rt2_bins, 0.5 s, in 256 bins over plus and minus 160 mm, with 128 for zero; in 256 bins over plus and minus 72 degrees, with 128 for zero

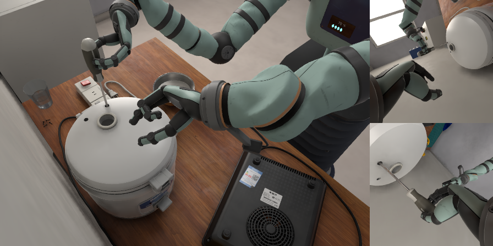R 682 -275 392, 100 4 -8, -4 100 -4, 24, tips 13 21 104, 19 57 105, 5 57 105. L 723 -46 427, 85 -25 -47, 28 96 0, 15, tips 13 -20 104, 13 -59 105, 5 -37 62. Camera 834 185 778, -39 -45 -80, -76 65 1

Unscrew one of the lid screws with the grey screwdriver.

0 130 129 133 127 129 115 228 128 128 128 128 128 128 128 128 128 128 128 128 128 128 128 207 128 128 128 128 128 128 128 128 128
